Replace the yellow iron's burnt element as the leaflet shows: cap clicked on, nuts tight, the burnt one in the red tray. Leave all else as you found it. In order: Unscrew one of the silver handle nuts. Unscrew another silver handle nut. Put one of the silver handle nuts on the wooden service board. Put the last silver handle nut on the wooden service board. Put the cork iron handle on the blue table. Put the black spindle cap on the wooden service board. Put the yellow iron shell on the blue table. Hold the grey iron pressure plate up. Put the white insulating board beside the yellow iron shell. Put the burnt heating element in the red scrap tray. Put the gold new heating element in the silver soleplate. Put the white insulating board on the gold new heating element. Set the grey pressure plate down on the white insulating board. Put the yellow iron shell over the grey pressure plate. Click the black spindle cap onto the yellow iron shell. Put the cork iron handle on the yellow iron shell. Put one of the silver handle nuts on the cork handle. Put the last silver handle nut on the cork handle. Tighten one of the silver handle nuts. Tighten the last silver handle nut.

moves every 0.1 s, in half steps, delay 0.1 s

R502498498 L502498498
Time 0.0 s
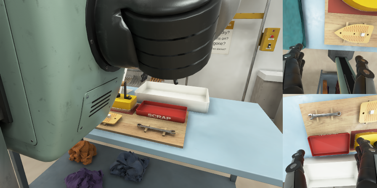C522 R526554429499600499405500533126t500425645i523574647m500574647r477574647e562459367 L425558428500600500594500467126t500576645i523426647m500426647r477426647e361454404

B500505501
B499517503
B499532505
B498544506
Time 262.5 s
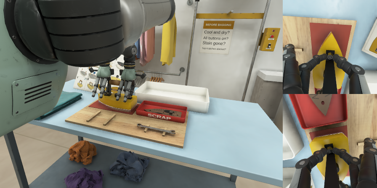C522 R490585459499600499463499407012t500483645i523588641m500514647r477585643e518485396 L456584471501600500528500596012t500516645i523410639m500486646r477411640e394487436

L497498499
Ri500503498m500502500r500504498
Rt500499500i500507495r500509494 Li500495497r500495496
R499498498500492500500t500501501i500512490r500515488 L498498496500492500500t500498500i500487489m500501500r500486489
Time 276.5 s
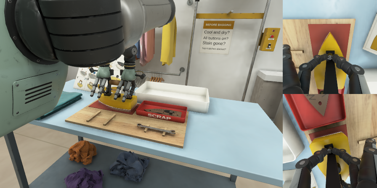C522 R490585459499600499444498417009t500486644i523591639m500512646r477596635e519488396 L456584471502600500548500588008t500515644i523405635m500488646r477405636e394484435

R498498496500526500500i500499501r500493504 L498496496500526500500
Ri500496502r500493504 Li500504503r500504503
Ri500495503r500493504
R498496496500496500500t500507497i500498501m500490496r500496502 L499498498500496500500t500494497i500501501m500510496r500501501
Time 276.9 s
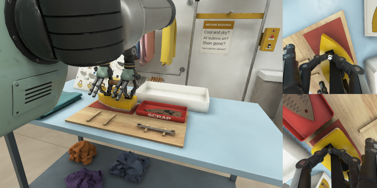C522 R490585459499600499422499437008t500486645i523589640m500512646r477587640e519489396 L456584471501600499572499570008t500515644i523411640m500488646r477411640e395482434

R498498496500484500500t500502499i500502499m500497499r500501499 L499498498500484500500t500498499i500499499m500503499r500499499
R499498498500464500500t500499500i500504498m500501500r500504498 L499498498500466500500t500501500m500499500
R499498498500432500500 L499498498500432500500
R499498498500412500500t500499500m500501500 L499498498500410500500t500501500i500496497m500499500r500496497
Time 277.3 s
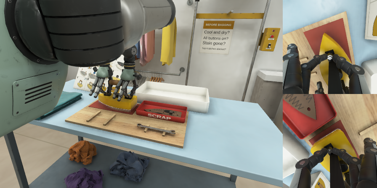C522 R490585459499600499431499427010t500485645i523588640m500513646r477585641e519488396 L456584471501600499562500578010t500515644i523414642m500487646r477414642e395483434

R499498498500438500500t500499500m500501500 L498498496500438500500t500502500i500495497r500495497
Rt500498500m500502500 L498498496500478500500t500502500i500495497m500499499r500495497
R498498496501496502500t500498500 Lt500502500
Li500498499r500498499
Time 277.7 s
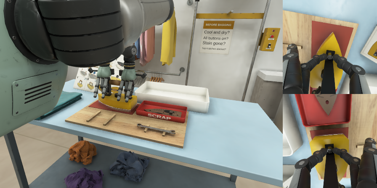C522 R490585459500600499468499405014t500483645i523590640m500515646r477588640e518485396 L456584471501600500523500597014t500517644i523413641m500485646r477413641e394487435

Ri500504497m500501500r500505497
R499498498500494500500t500502500i500513489m500499500r500515489 L499498498500492500500t500499500i500486489m500499501r500486489
R499498498500454500500t500505500m500496500 L499498498500454500500t500496500m500502501
R499498498500418500500 L499498498500418500500e499518503
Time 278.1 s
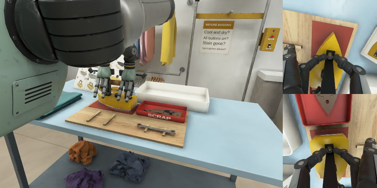C522 R489585459499600499469499405016t500482645i523591639m500516646r477591639e518485396 L456584471501600500522500597015t500518644i523411640m500485645r477411640e394487435

R501498497500432500500t500505500i500507494m500495500 L497498499500432500500t500496500m500504500
R501496497502468499500t500502499m500496498r500502498 L498500496500468500500t500502500m500505500
R501498497502518499500t500505498i500502498m500491496r500499500 L498500496500518500500t500499500m500502499
R501498497500558500500t500508496i500497502m500485493r500496504 L498498496500556500500t500496498i500501501m500507497r500501501
